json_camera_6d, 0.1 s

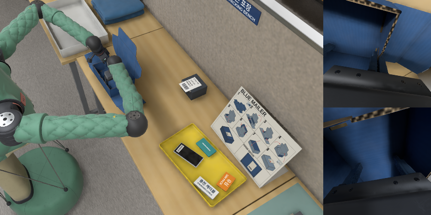R -295 -165 1892, -15 41 90, -85 42 -33, 90. L -346 -285 1958, 26 45 85, -52 -68 52, 3. Base. Camera 1421, 1 -61 -79
{"right": {"position": [-0.295, -0.165, 1.892], "rotation": [0.510, 0.810, -0.289, -0.847, 0.416, -0.331], "gripper": 0.090}, "left": {"position": [-0.346, -0.285, 1.958], "rotation": [-0.812, 0.580, -0.062, -0.524, -0.678, 0.516], "gripper": 0.003}, "base": [0.000, 0.000, 0.000]}

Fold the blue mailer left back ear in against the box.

{"right": {"position": [-0.293, -0.157, 1.902], "rotation": [0.500, 0.813, -0.298, -0.854, 0.406, -0.324], "gripper": 0.090}, "left": {"position": [-0.348, -0.280, 1.961], "rotation": [-0.819, 0.568, -0.080, -0.522, -0.679, 0.516], "gripper": 0.004}, "base": [0.000, 0.000, 0.000]}
